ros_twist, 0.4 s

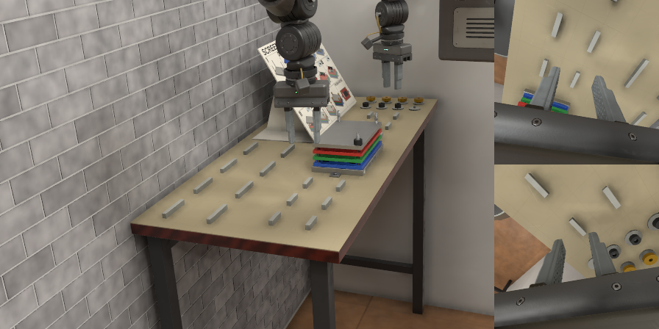R 464 -382 108, 0 0 -100, 94 -34 0, 32. L 400 234 142, 0 0 -100, 94 35 0, 44. Base. Camera -280 1343 569, 57 -75 -35, -81 -58 -9

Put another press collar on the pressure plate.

right_twist: {linear: {x: 0.045, y: -0.193, z: -0.114}, angular: {x: 0.00, y: 0.00, z: 0.00}}
right_gripper: {position: 0.032}
left_twist: {linear: {x: 0.000, y: 0.000, z: 0.000}, angular: {x: 0.00, y: 0.00, z: 0.00}}
left_gripper: {position: 0.044}
cmd_vel: {linear: {x: 0.000, y: 0.000}, angular: {z: 0.000}}
